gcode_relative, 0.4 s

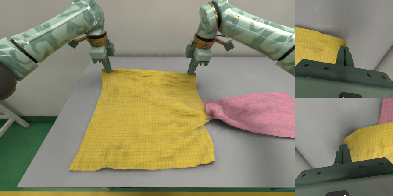R 680 -185 208, 10 3 -99, -99 1 -10, 1. L 696 170 208, 10 -1 -99, 99 0 10, 2. Base. Head 0 48. Camera 253 0 514, 67 0 -74, 0 -100 0

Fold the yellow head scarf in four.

T1 G91 G1 X-18.0 Y1.4 Z32.5 A0.0 B-6.2 C0.0 S0.0
T2 G91 G1 X-22.1 Y3.1 Z32.2 A0.1 B-6.6 C0.0 S0.0
